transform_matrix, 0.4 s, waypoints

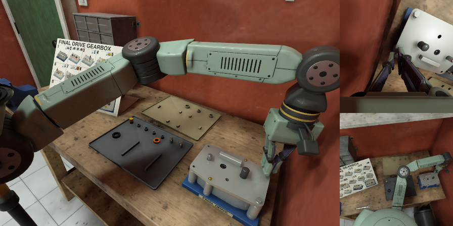R 776 -235 101, 0 0 -100, -78 62 0, 6. Base. Camera 410 -372 432, 40 74 -54, 89 -46 4
matrix: -0.621 -0.784 -0.001 0.776 -0.784 0.621 -0.003 -0.235 0.003 -0.001 -1.000 0.101; gripper: 0.006
base: 0.000 0.000 0.000

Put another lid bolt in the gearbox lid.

matrix: -0.629 -0.777 0.000 0.775 -0.777 0.629 -0.010 -0.235 0.008 -0.006 -1.000 0.098; gripper: 0.000
